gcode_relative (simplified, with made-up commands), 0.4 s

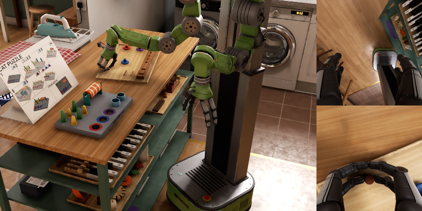R 379 -582 11, 14 -31 -94, -92 -40 0, 0, tips 18 -9 131, 18 5 131, -18 19 131, -18 -19 131. L 423 309 176, 0 0 -100, 0 -100 0, 126, tips 18 74 147, 18 -74 147, -18 -74 147, -18 74 147. Base. Camera 1307 1260 1016, -49 -69 -53, -82 58 1

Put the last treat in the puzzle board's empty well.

T1 G91 G1 X0.1 Y0.1 Z15.4
T1 M100 (thumb) 0.0 -0.5 -1.6
T1 M100 (index) 0.0 -3.6 -1.7
T1 M100 (middle) 0.0 -3.3 -1.5
T1 M100 (ring) 0.0 3.0 -1.4
